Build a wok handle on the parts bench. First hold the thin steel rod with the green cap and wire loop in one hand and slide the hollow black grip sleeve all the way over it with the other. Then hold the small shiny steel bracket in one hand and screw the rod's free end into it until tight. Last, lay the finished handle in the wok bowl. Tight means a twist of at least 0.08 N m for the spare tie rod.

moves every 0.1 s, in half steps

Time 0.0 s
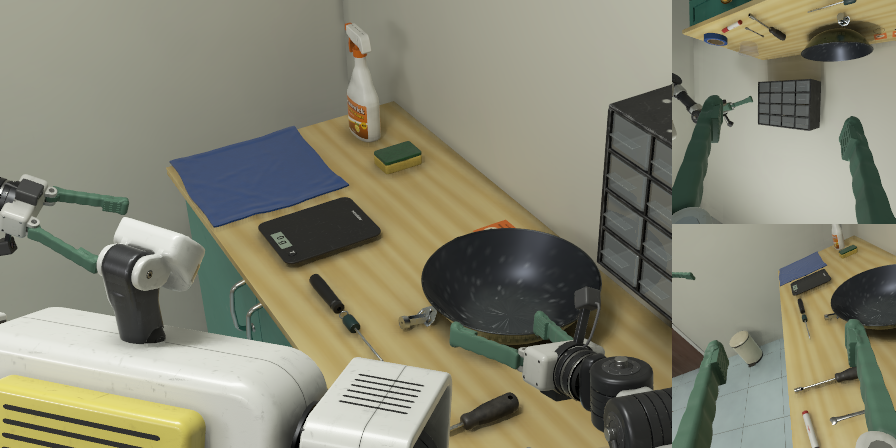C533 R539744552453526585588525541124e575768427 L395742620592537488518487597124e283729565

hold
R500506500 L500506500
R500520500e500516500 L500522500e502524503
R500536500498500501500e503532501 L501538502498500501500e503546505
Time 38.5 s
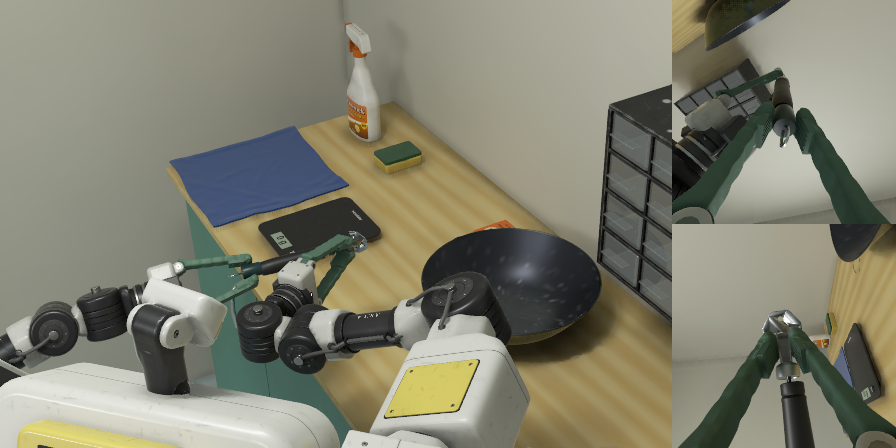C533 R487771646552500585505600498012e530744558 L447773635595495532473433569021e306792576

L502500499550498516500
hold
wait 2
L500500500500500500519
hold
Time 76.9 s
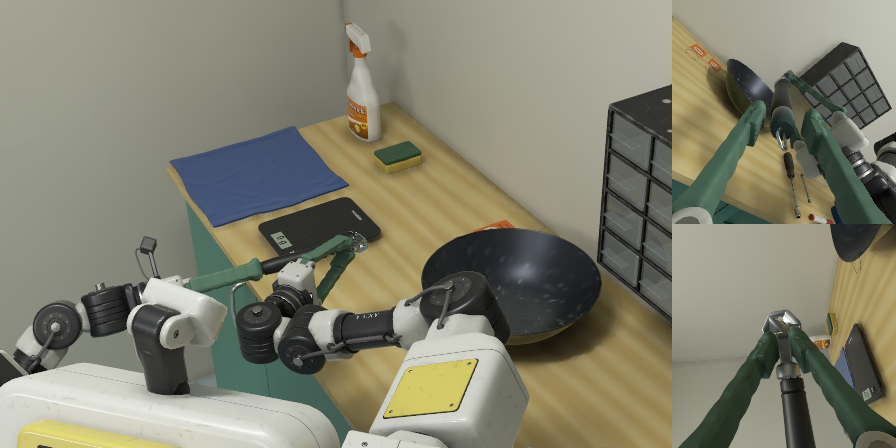C533 R487771646552499585505600498012e529744558 L449773636596494529517429431040e325814569

L500500500413506473500
L502500499413504473500
L500500500412504474500
L500500500420506476500
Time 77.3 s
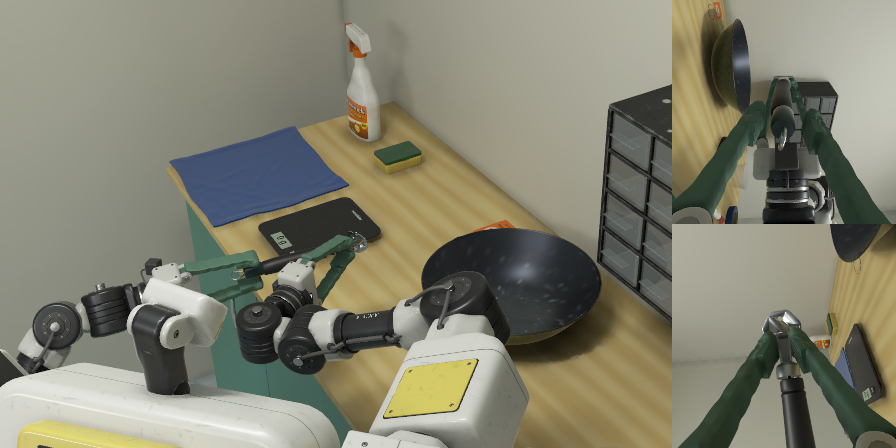C533 R487771646552499585505600498012e529744558 L449773636595494529497401490040e330818568

L500500500451504485500
hold
L500498500497500499500
hold
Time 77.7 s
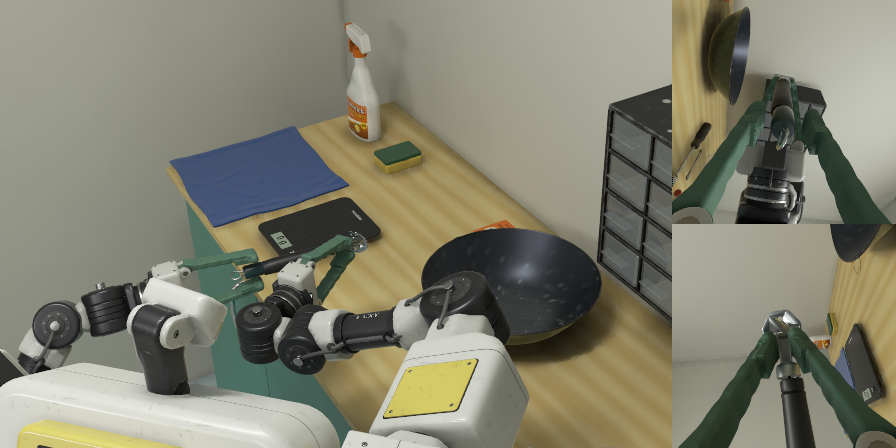C533 R487771646552499585505600498012e529744558 L449773636596495529493400505040e332819568

L500500500
L500500500500500500460
hold
hold
hold
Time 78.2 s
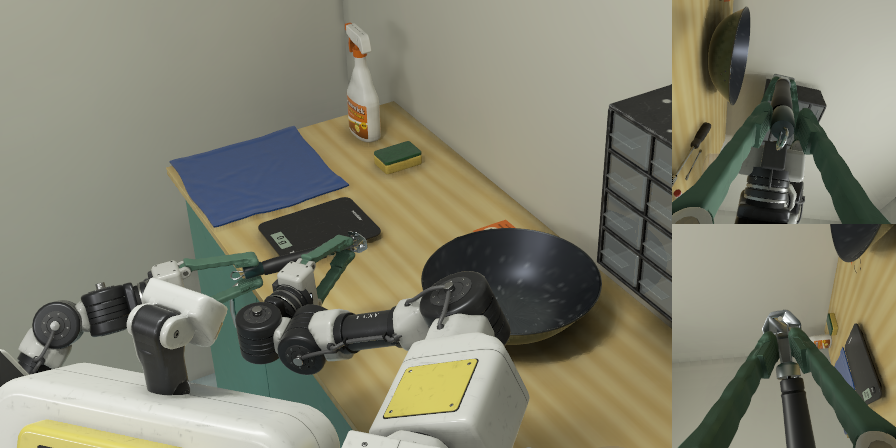C533 R487771646552499585505600498012e529744558 L449773636596495529493400505023e332819568

hold
hold
L500500500508500502500
L500500500540498511500
